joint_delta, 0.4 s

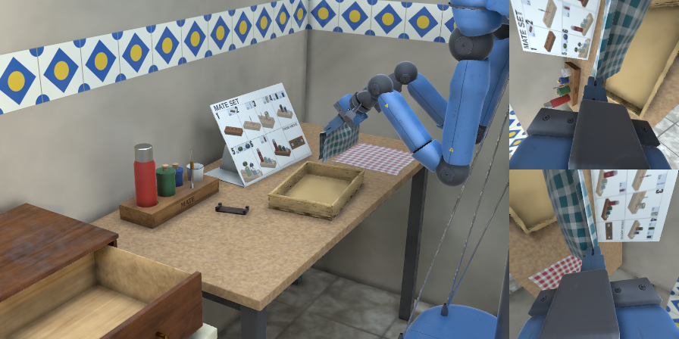R joints -38 5 130 -25 -96 -64, 491 -17 238, 70 1 -71, 71 0 70, 2. L joints -4 -5 141 -3 -92 -87, 491 198 238, 71 0 -71, -71 0 -71, 2. Torso joints 690. Base. Camera -364 2011 866, 49 -79 -36, -85 -53 0

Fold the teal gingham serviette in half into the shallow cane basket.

R498500499496501498498 L500500500499500500501 B500500500
